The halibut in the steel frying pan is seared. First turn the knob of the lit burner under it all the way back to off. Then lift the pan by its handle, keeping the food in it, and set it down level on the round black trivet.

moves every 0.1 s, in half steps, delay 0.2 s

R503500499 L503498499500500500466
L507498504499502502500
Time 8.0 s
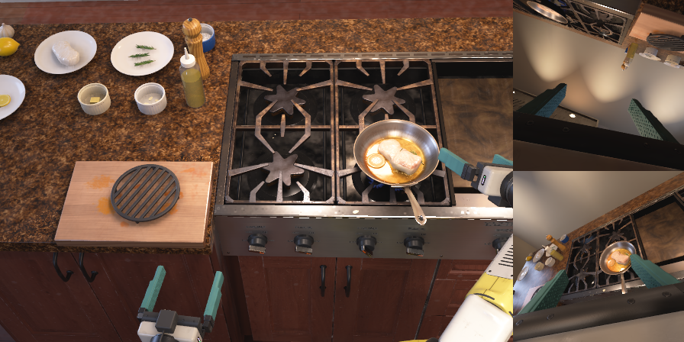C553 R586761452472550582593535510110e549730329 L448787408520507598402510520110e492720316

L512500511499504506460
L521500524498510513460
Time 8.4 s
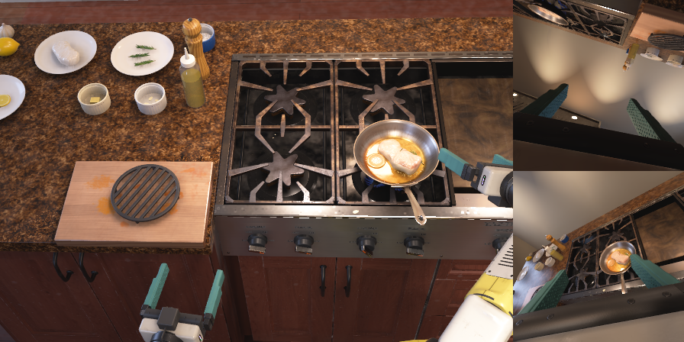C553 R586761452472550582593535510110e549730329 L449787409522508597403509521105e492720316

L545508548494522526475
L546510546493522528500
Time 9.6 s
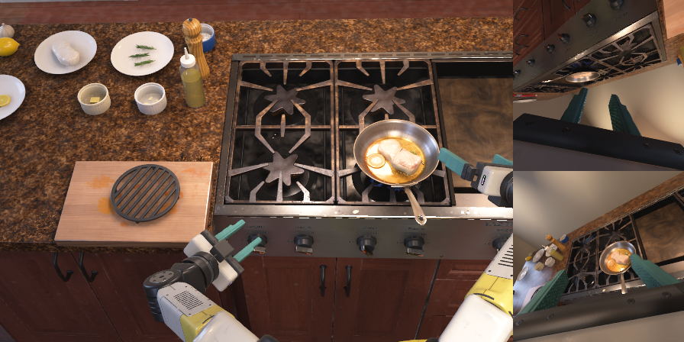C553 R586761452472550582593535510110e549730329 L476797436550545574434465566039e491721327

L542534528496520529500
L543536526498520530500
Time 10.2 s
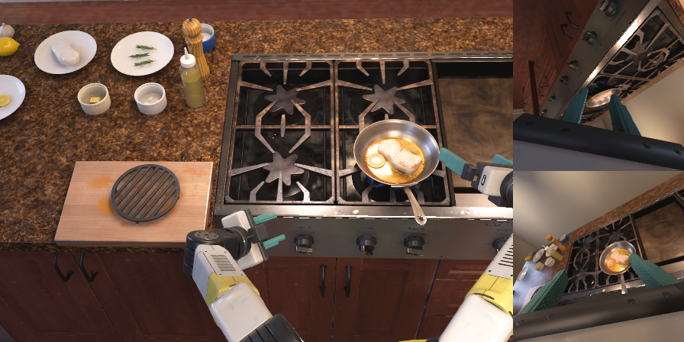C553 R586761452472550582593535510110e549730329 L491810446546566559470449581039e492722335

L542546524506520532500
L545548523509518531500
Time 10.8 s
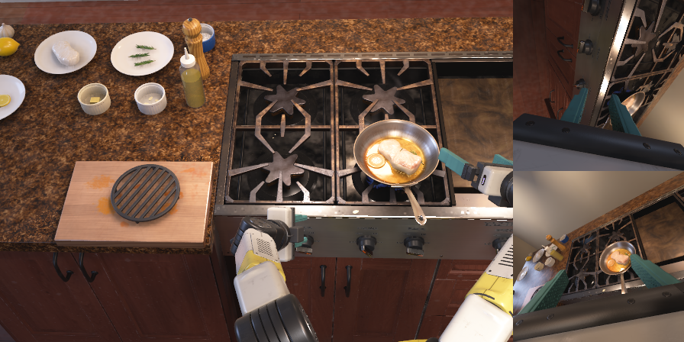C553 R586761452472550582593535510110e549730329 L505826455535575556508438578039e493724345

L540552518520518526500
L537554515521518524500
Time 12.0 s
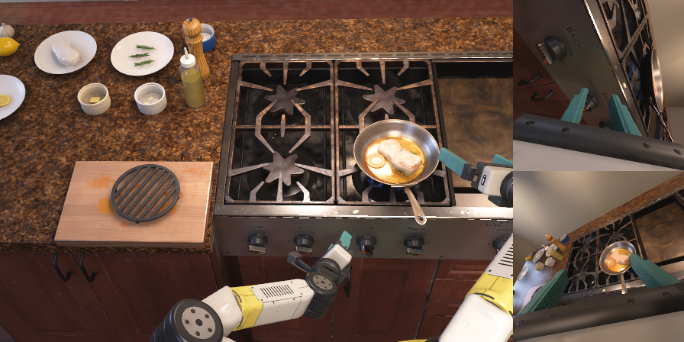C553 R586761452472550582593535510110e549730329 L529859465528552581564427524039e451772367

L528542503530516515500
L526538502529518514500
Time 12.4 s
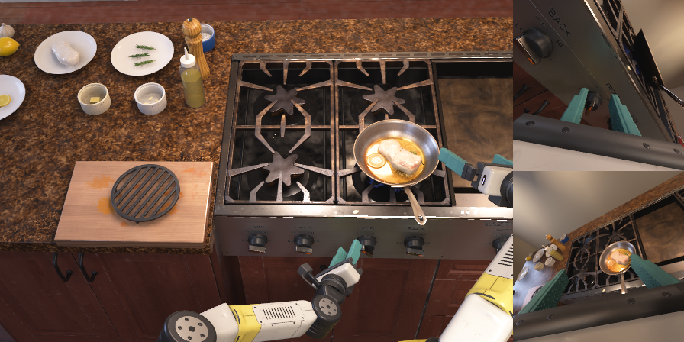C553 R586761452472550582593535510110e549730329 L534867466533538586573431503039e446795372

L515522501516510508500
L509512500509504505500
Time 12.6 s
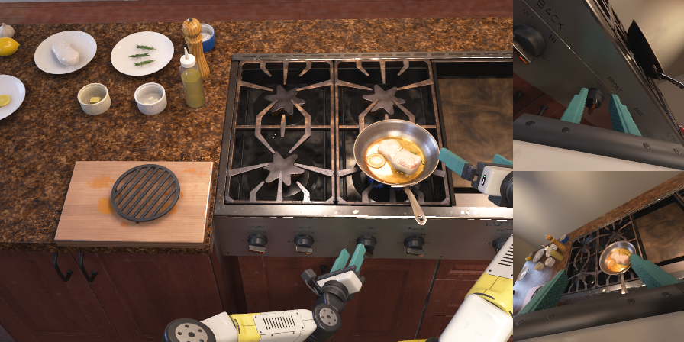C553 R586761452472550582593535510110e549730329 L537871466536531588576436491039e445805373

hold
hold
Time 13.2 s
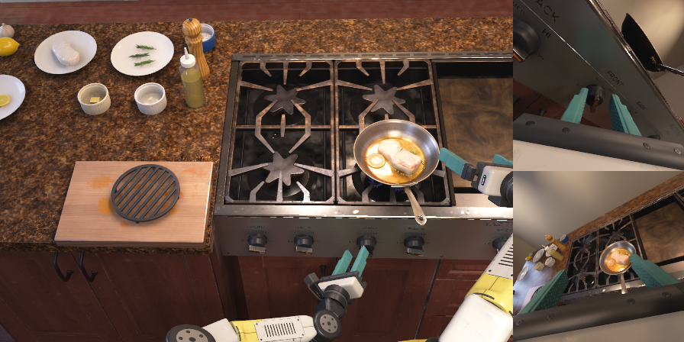C553 R586761452472550582593535510110e549730329 L539874467539526588578440483039e445812373

hold
L504502500504498500500
L510506503509494500497
L514512507515490501500
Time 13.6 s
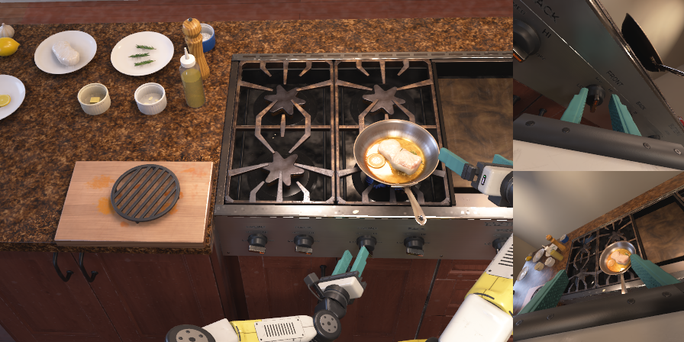C553 R586761452472550582593535510110e549730329 L539874467539526588578440483039e445812373

L517518511520486501500
L519522512523484498500
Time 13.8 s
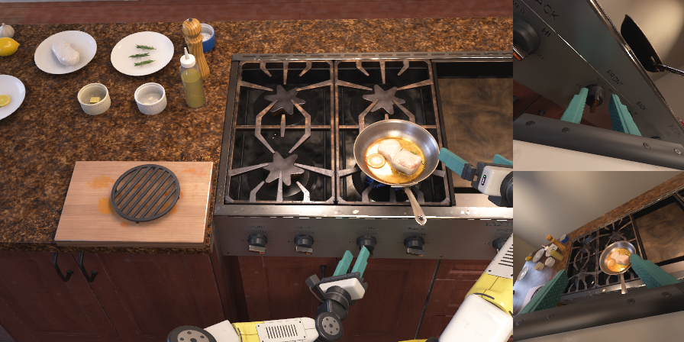C553 R586761452472550582593535510110e549730329 L540875467538523590578440482039e445816374

L520522513521484497500
L519520512520484497500
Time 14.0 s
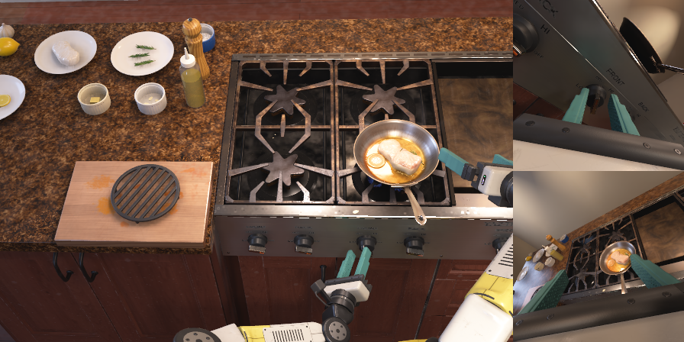C553 R586761452472550582593535510110e549730329 L541877468533516593579442482036e448824376

L516518513520486497500
L513516509515490497500
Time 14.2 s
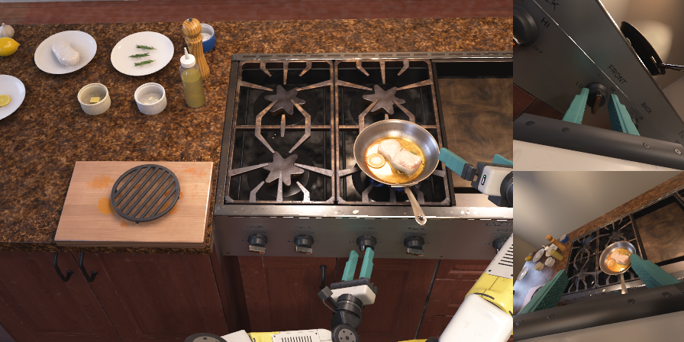C553 R586761452472550582593535510110e549730329 L544880470528508596580443482036e452834378

L509510505510492498500e526532511
Le515510510
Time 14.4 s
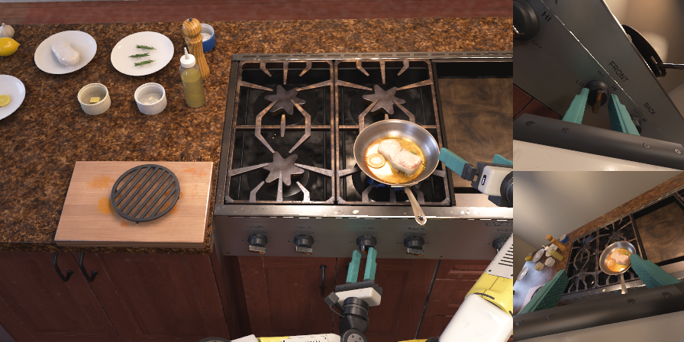C553 R586761452472550582593535510110e549730329 L545882471522501597580443482036e456843379

L503500499
L501500498501500498500
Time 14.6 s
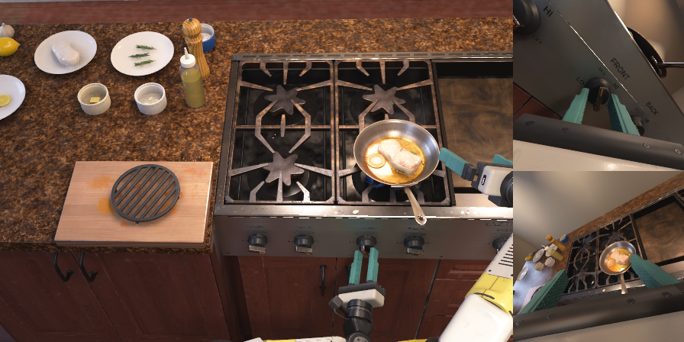C553 R586761452472550582593535510110e549730329 L546883472519497598580443482036e458847380

L501500498501500498495
hold
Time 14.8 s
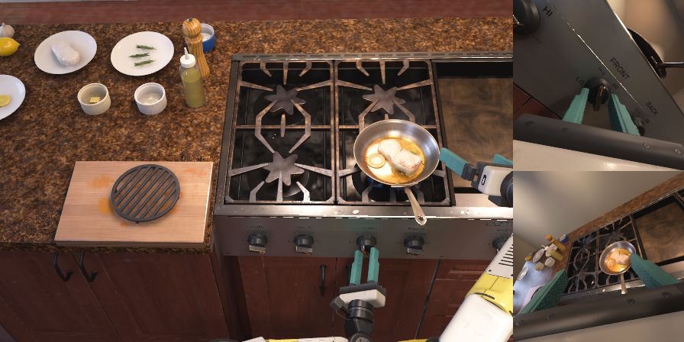C553 R586761452472550582593535510110e549730329 L546883472519496598580443482036e459847381

hold
hold
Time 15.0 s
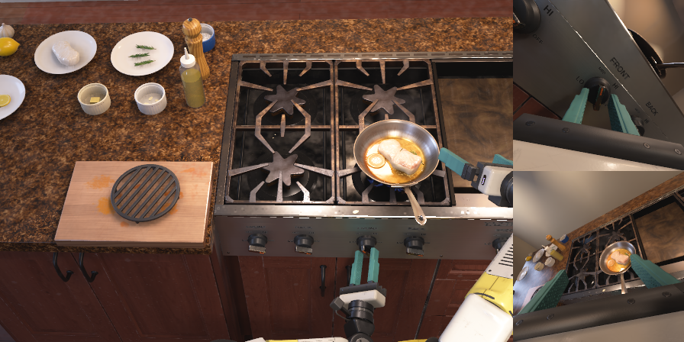C553 R586761452472550582593535510110e549730329 L546883472519496598580442482036e459848381

L501498498500500500495
hold
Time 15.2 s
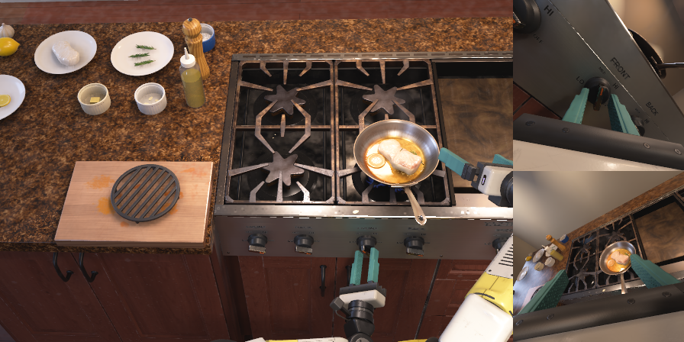C553 R586761452472550582593535510110e549730329 L546884472519496598580442482031e459848381

L500498500500500500495
hold
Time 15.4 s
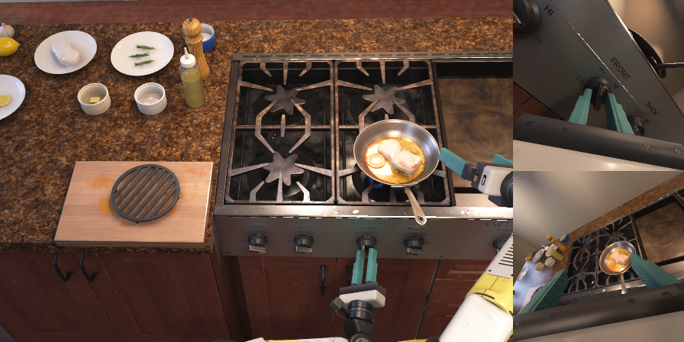C553 R586761452472550582593535510110e549730329 L546883472519496598580442482026e459848381

L501500498499500502495
hold
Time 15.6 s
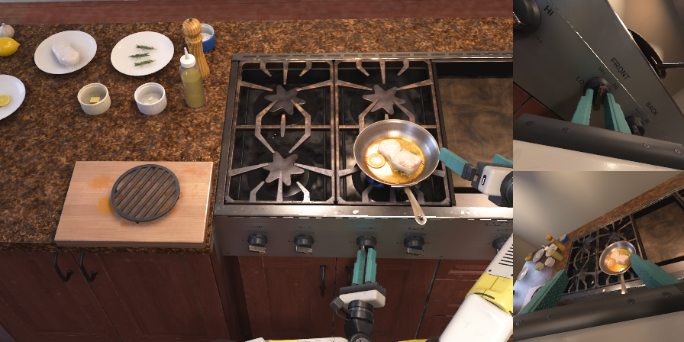C553 R586761452472550582593535510110e549730329 L546883472519496598580442482021e459848381

L503498499502500501495
hold
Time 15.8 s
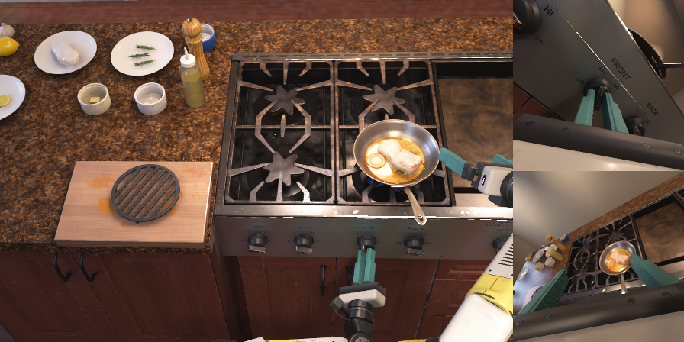C553 R586761452472550582593535510110e549730329 L546884472519496598580443482016e459847381

L500500500500500500497
hold
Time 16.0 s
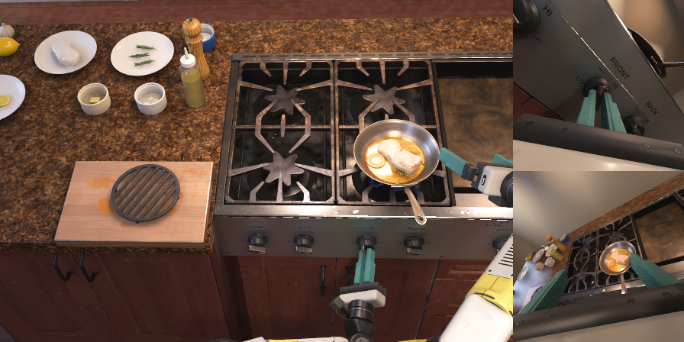C553 R586761452472550582593535510110e549730329 L547883472519496598580443482012e459847381

L500500500501500503497
L500500500503500520497
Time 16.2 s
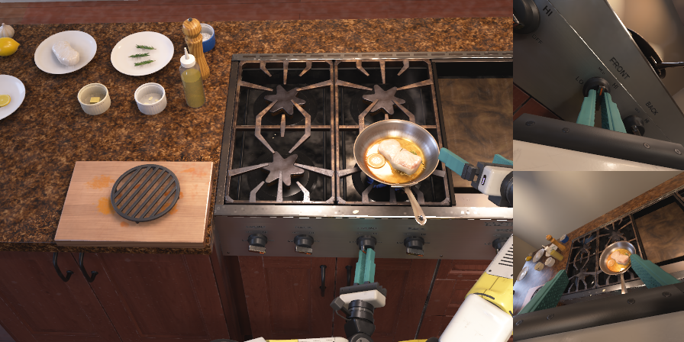C553 R586761452472550582593535510110e549730329 L547883472519496598580443482012e459848381

L500500500506498541505
L500500500512496564500
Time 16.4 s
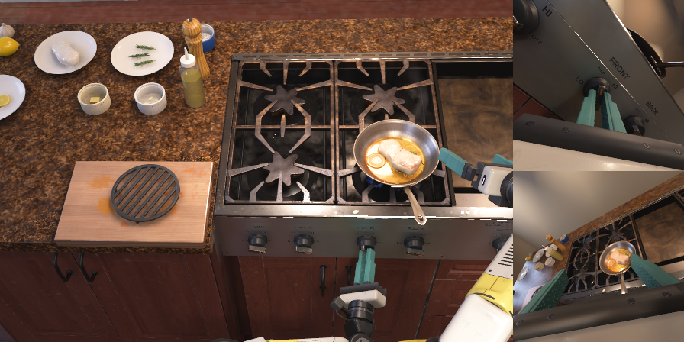C553 R586761452472550582593535510110e549730329 L547883472519496598582445482012e459847381

L501500498517496585500
L501500498517498594500
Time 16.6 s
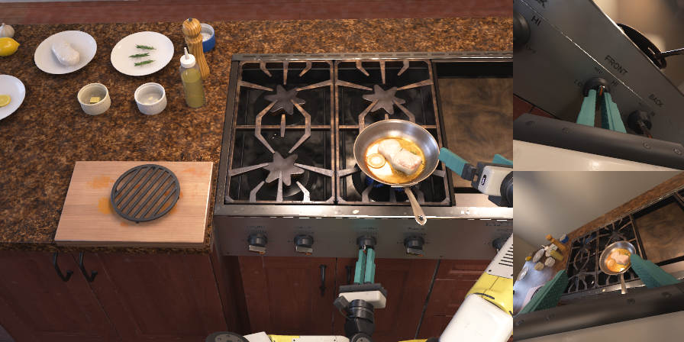C553 R586761452472550582593535510110e549730329 L547883472519496598591462481012e460844384

L501500498517498594500
L500498500517496594500
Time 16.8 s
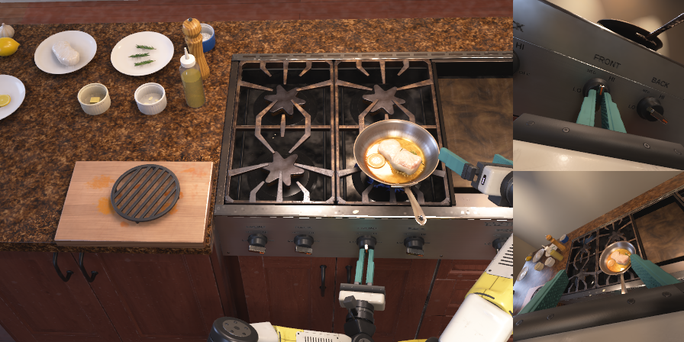C553 R586761452472550582593535510110e549730329 L546883472518496598598496481012e463838389

L502498501517496594500
L502500501517496594500e551448541
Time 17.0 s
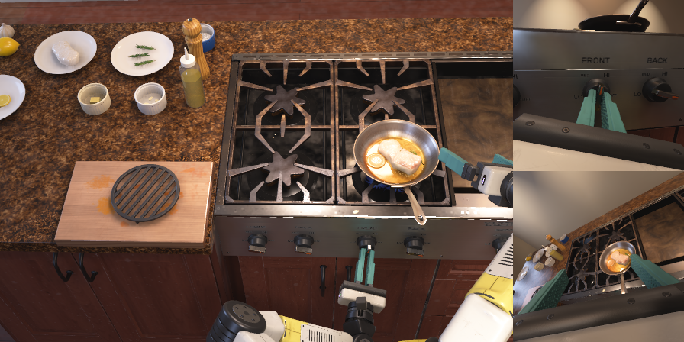C553 R586761452472550582593535510110e549730329 L546883472519496598596523483012e467830395

L502498501518498592500e553452538
L502500501517498594500e560450537
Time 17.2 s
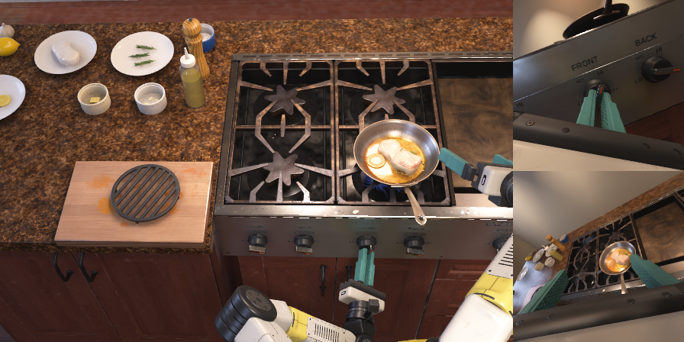C553 R586761452472550582593535510110e549730329 L546883472518496598577563488012e472824400

L504500502517498594500
L504500502516496589505
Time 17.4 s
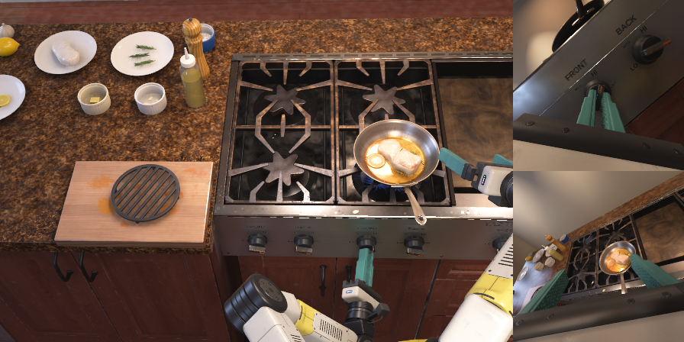C553 R586761452472550582593535510110e549730329 L546883472518496598550586494011e478819404

L504500502514496579500
L504500502511498566500
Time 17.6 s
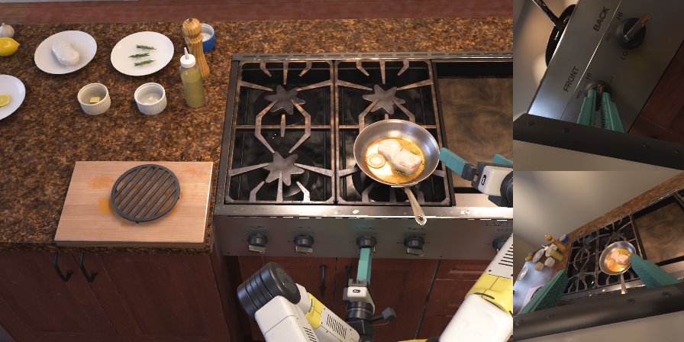C553 R586761452473550582593535510110e549730329 L546883472519496598518598501011e485813408

L504500502510498552500
L504500502506500528500
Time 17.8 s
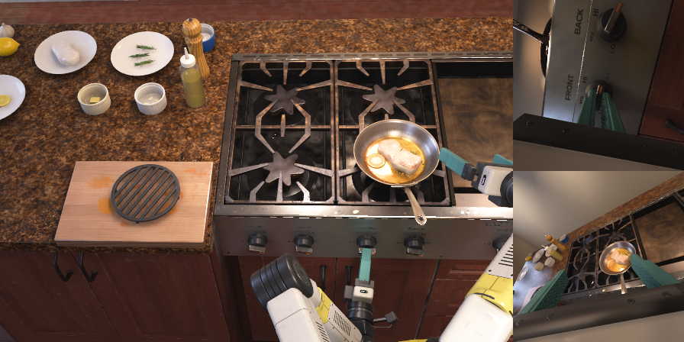C553 R586761452472550582593535510110e549730329 L546883472518496598489599506011e492809410

hold
L503502499501502503505
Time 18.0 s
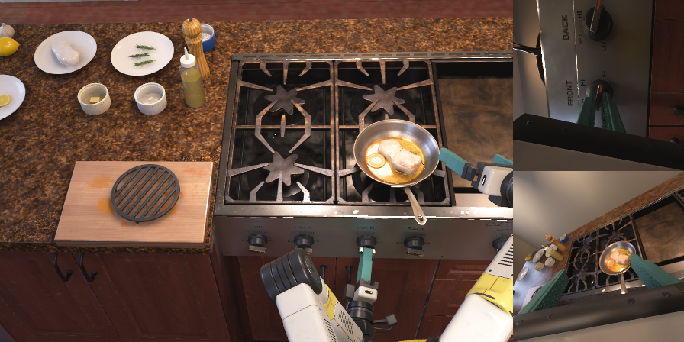C553 R586761452472550582593535510110e549730329 L546883472518496598473596509012e497806412

hold
hold
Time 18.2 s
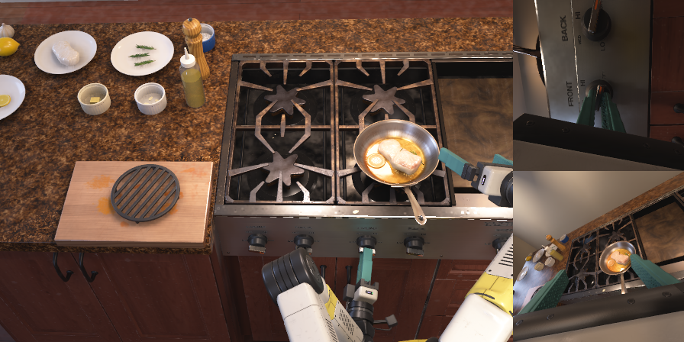C553 R586761452472550582593535510110e549730329 L546883472518496598473596509012e498806412

hold
L504502500
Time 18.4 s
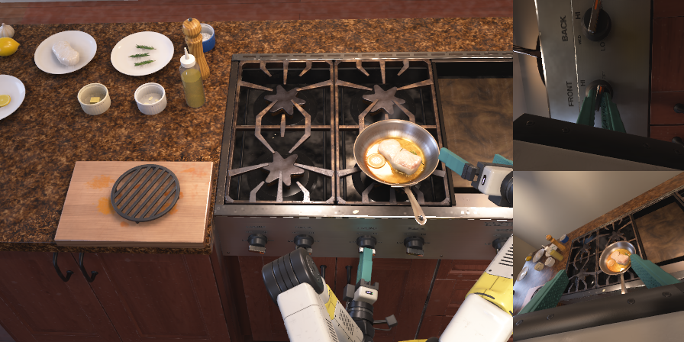C553 R586761452472550582593535510110e549730329 L546883472518495598473596509012e498806412

hold
hold
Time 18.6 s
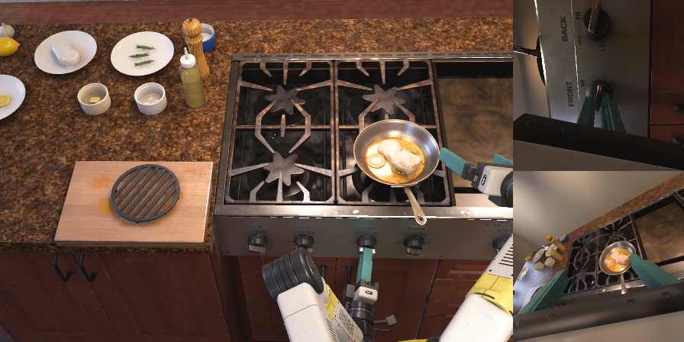C553 R586761452472550582593535510110e549730329 L546883472518495598473596510012e498806412

L504502500501500503523
hold
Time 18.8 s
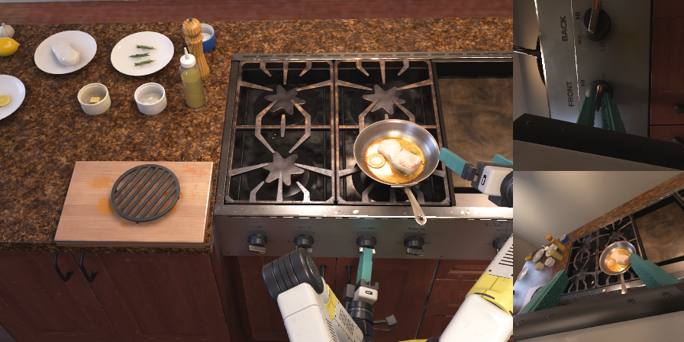C553 R586761452472550582593535510110e549730329 L546883472518495598473596510012e498806412

L501498498
hold
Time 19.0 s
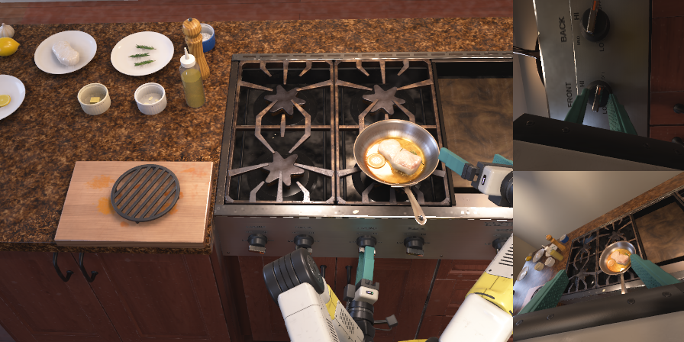C553 R586761452472550582593535510110e549730329 L547884472518495598472596510035e499807412

L498498495497504501500
L495498488497508501500
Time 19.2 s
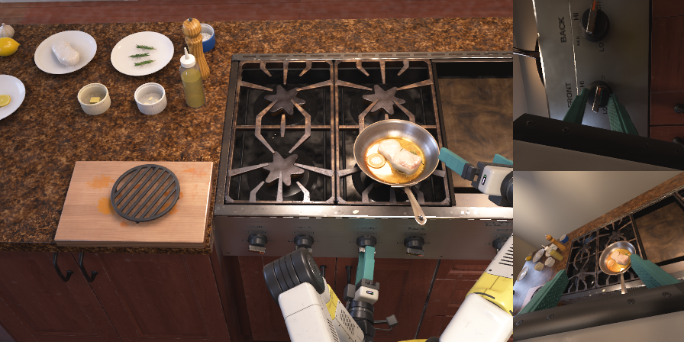C553 R586761452472550582593535510110e549730329 L546883472518495598472595510035e499807412

L489496477496514498500e474482489
L483494462494522499500e463470484
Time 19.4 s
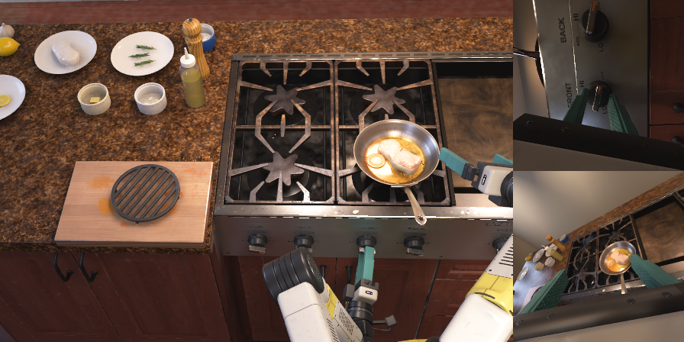C553 R586761452472550582593535510110e549730329 L546883472520497598472595509035e498806412

L478484460487526498509
L473470469482524495500
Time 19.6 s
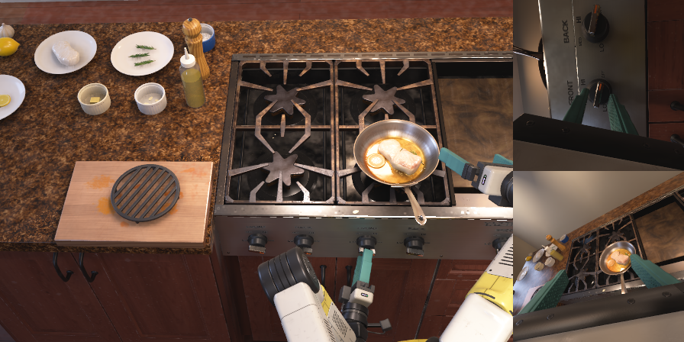C553 R586761452472550582593535510110e549730329 L545883469526498596473596509035e496804411

L480448483478514495500
L490422493474502494500
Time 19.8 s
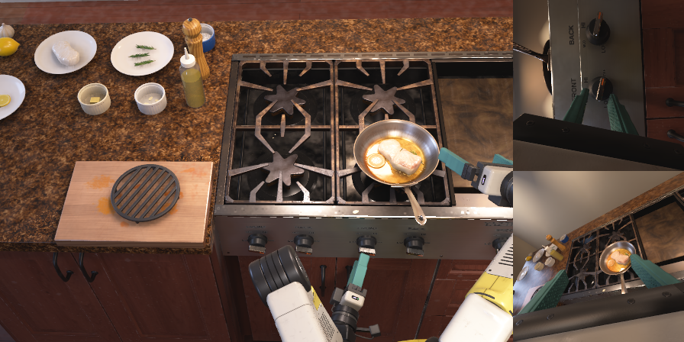C553 R586761452472550582593535510110e549730329 L542881465535503593475597507035e492798409

L506404496475494492500
L520402497478490491500
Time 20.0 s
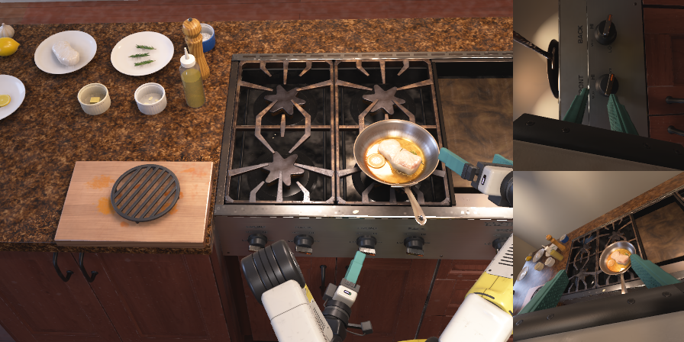C553 R586761452472550582593535510110e549730329 L540875463539511592477597499040e489787406

L531404500480486490500
L541408507482482491500
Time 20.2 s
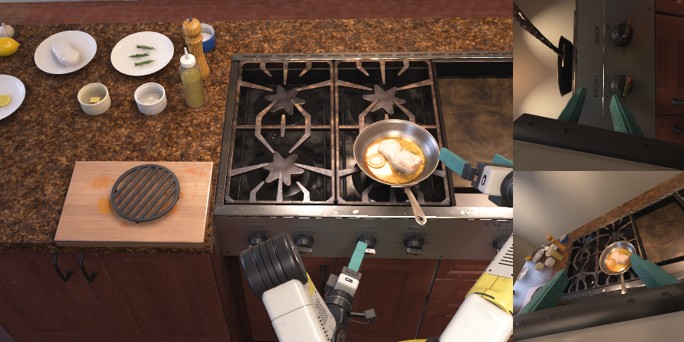C553 R586761452472550582593535510110e549730329 L541864463537518591480597489044e490771400

L548418520485480490500
L553428536488476487500
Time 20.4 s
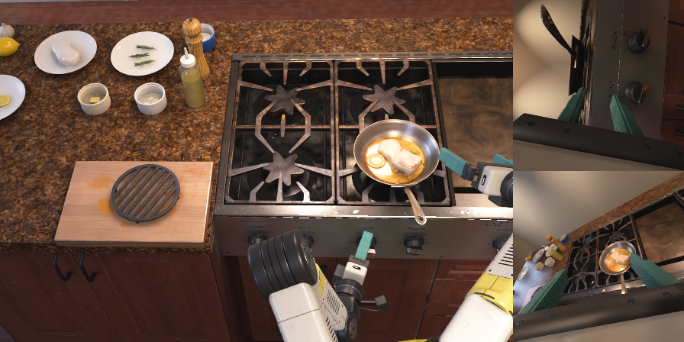C553 R586761452472550582593535510110e549730329 L544854464532523592485597481044e494758393

L552444549491476487500
L544464551492480489500
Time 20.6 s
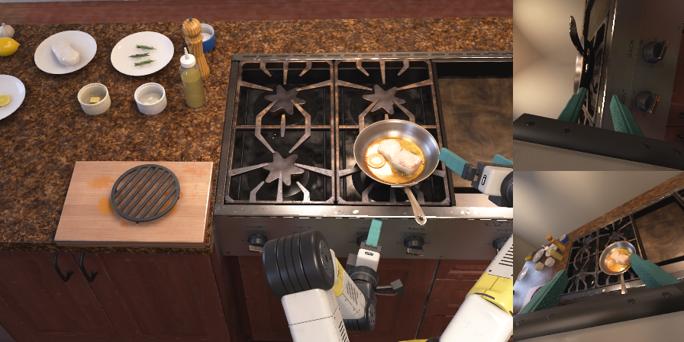C553 R586761452472550582593535510110e549730329 L549847465527526592489596476044e501747387

L529482544495484493500
L518490531498490495500
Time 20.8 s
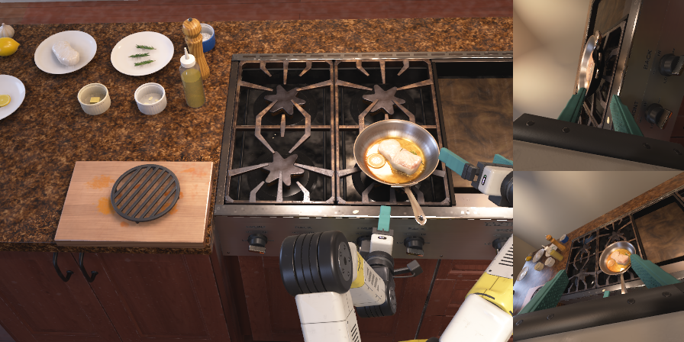C553 R586761452472550582593535510110e549730329 L555840472519529594498596471044e509742385

L507494517499494497500
L502496505
